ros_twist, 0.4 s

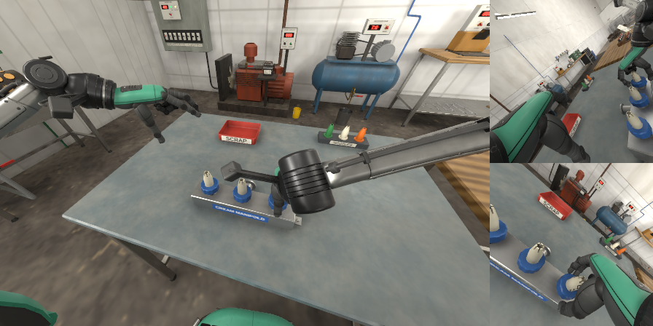R 389 -35 81, 0 1 -100, 99 -11 0, 57, tips 15 11 125, 24 83 126, 6 83 126, -10 41 66, -21 39 60. L 497 235 213, 23 -38 -89, -48 75 -45, 96, tips 15 12 123, 24 -105 124, 6 -106 125, -10 -40 66, -21 -39 60. Base. Head 7 35. Camera 147 12 430, 72 11 -69, 13 -99 -2

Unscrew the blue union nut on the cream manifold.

right_twist: {linear: {x: -0.001, y: 0.000, z: -0.001}, angular: {x: 0.00, y: 0.01, z: -1.38}}
right_gripper: {position: 0.048}
right_thumb: {thumb_x: 0.000, thumb_y: 0.016, thumb_z: 0.000}
right_index: {index_x: 0.000, index_y: -0.018, index_z: 0.000}
right_middle: {middle_x: 0.003, middle_y: -0.020, middle_z: 0.000}
right_ring: {ring_x: 0.000, ring_y: 0.000, ring_z: 0.000}
right_little: {little_x: 0.000, little_y: 0.000, little_z: 0.000}
left_twist: {linear: {x: 0.000, y: 0.000, z: 0.000}, angular: {x: 0.00, y: 0.00, z: 0.00}}
left_gripper: {position: 0.096}
left_thumb: {thumb_x: 0.000, thumb_y: 0.000, thumb_z: 0.000}
left_index: {index_x: 0.000, index_y: 0.000, index_z: 0.000}
left_middle: {middle_x: 0.000, middle_y: 0.000, middle_z: 0.000}
left_ring: {ring_x: 0.000, ring_y: 0.000, ring_z: 0.000}
left_little: {little_x: 0.000, little_y: 0.000, little_z: 0.000}
cmd_vel: {linear: {x: 0.000, y: 0.000}, angular: {z: 0.000}}
head: {pan: 0.00, tilt: 0.00}
